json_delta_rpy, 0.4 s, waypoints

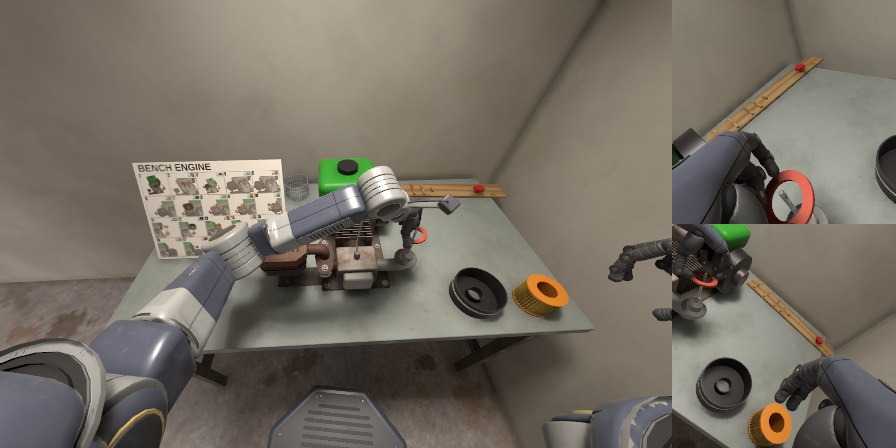R 298 -435 301, 0 -1 -100, 98 17 0, 44, tips 15 17 124, 23 76 125, 6 76 125, -10 40 66, -22 39 60. L 489 -162 180, -11 -29 -95, -93 38 -1, 30, tips 15 -16 109, 16 -78 108, 7 -45 63, -10 -43 57, -22 -42 52. Base. Head 5 47. Camera 112 4 612, 68 6 -73, 8 -100 0

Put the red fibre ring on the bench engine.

{"right": {"position": {"x": 0.1, "y": 0.0, "z": -0.2}, "thumb": {"thumb_x": 0.2, "thumb_y": 0.0, "thumb_z": 0.0}, "index": {"index_x": 0.8, "index_y": -0.4, "index_z": -0.4}, "middle": {"middle_x": 0.3, "middle_y": 0.6, "middle_z": -0.1}, "ring": {"ring_x": -0.1, "ring_y": 0.0, "ring_z": -0.1}, "little": {"little_x": 0.2, "little_y": -0.1, "little_z": 0.0}}, "left": {"position": {"x": 0.0, "y": 0.1, "z": -51.8}, "grip": 0.16, "thumb": {"thumb_x": 0.0, "thumb_y": -16.0, "thumb_z": -4.1}, "index": {"index_x": 2.3, "index_y": 16.0, "index_z": -5.2}, "middle": {"middle_x": 0.0, "middle_y": 0.0, "middle_z": -0.1}, "ring": {"ring_x": 0.0, "ring_y": 0.1, "ring_z": 0.1}, "little": {"little_x": 0.3, "little_y": 0.0, "little_z": 0.0}}, "base": {"forward": 0.1, "left": 0.0, "turn_left": 0.0}}
